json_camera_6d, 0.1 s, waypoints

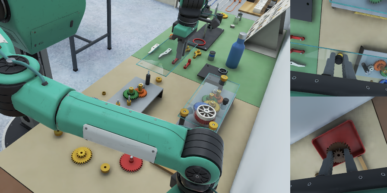R 90 263 532, -2 79 61, -75 39 -53, 25. L 132 -159 896, -9 75 65, -52 53 -67, 17. Base. Camera 605, 9 -75 -65
{"right": {"position": [0.090, 0.263, 0.532], "rotation": [0.657, 0.471, -0.589, -0.754, 0.394, -0.526], "gripper": 0.025}, "left": {"position": [0.132, -0.159, 0.896], "rotation": [0.850, 0.398, -0.346, -0.520, 0.525, -0.673], "gripper": 0.017}, "base": [0.000, 0.000, 0.000]}

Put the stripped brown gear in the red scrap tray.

{"right": {"position": [0.086, 0.277, 0.543], "rotation": [0.662, 0.468, -0.586, -0.750, 0.397, -0.530], "gripper": 0.000}, "left": {"position": [0.132, -0.159, 0.895], "rotation": [0.849, 0.399, -0.345, -0.520, 0.525, -0.674], "gripper": 0.000}, "base": [0.000, 0.000, 0.000]}
